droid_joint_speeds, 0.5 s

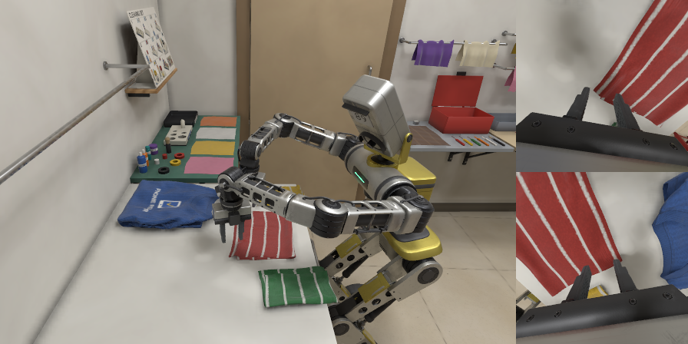R joints 107 22 -98 83 103 -89 -8, 494 -77 849, 5 0 -100, 93 -37 5, 41. L joints 101 15 -93 56 99 -95 -41, 567 106 845, 1 0 -100, -99 -13 -1, 44. Torso joints 216. Base. Camera 632 927 1526, -15 -87 -48, -99 16 2

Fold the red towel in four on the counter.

[0.13, 0.00, -0.04, 0.38, 0.02, 0.10, 0.98, 0.65, 0.01, 0.05, 0.01, 0.08, 0.01, -0.02, 0.63, 0.60, 0.002, 0.000, 0.000, 0.000]
